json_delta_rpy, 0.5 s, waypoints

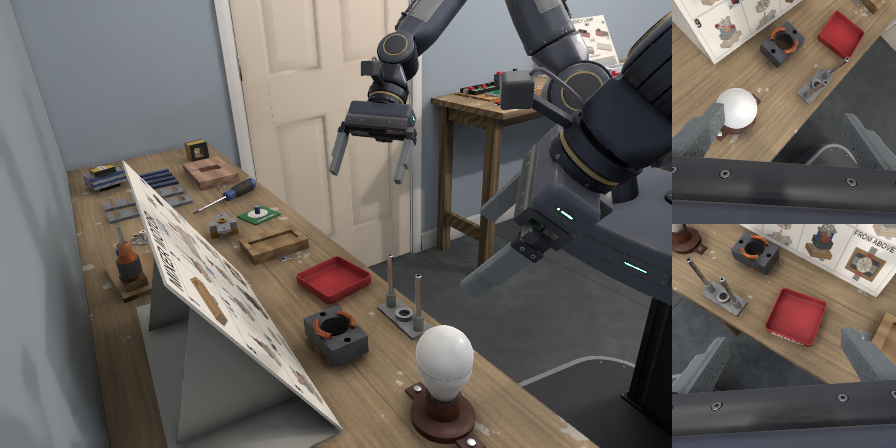R 491 -222 170, 53 43 -73, 67 -75 4, 106. L 527 134 207, 31 -54 -78, -70 -69 20, 110. Camera 821 484 449, -32 -84 -43, -92 39 -7

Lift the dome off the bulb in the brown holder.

{"right": {"position": {"x": 97.3, "y": 163.9, "z": -34.0}, "rotation": {"roll": -10.2, "pitch": 13.1, "yaw": 6.7}, "grip": 0.21}, "left": {"position": {"x": 28.8, "y": 22.9, "z": -31.8}, "rotation": {"roll": 16.0, "pitch": 3.4, "yaw": 11.1}, "grip": 0.71}}
